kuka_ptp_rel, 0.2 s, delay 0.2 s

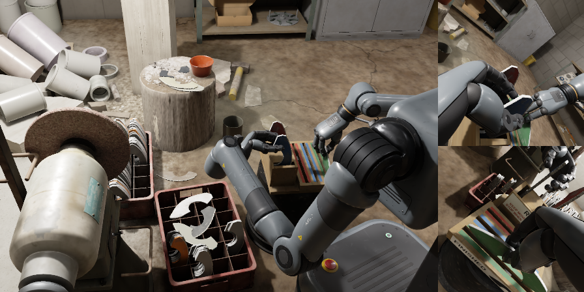R joints 24 53 -50 123 58 -59 -17, 439 -73 392, 2 -7 -100, 22 97 -7, 0, tips 17 40 123, 24 53 124, 6 54 124, -14 43 57. L joints 0 18 3 103 95 -79 16, 470 110 471, -41 -90 -14, -91 40 10, 26, tips 17 -25 123, 25 -68 125, 6 -68 125, -15 -69 121. Torso joints 233. Base. Camera -305 760 1302, 66 -38 -65, -48 -88 2

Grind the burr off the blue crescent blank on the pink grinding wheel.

R: PTP_REL {A1 -0.18, A2 -0.32, A3 -0.60, A4 -0.21, A5 -1.12, A6 0.06, A7 0.24}
R: GRIP(0.2)
L: GRIP(25.5)
L: SET_index({index_x 0.0, index_y 1.6, index_z -0.5})
L: SET_middle({middle_x 0.0, middle_y 1.2, middle_z -0.1})
L: SET_ring({ring_x 0.4, ring_y 1.0, ring_z 0.0})
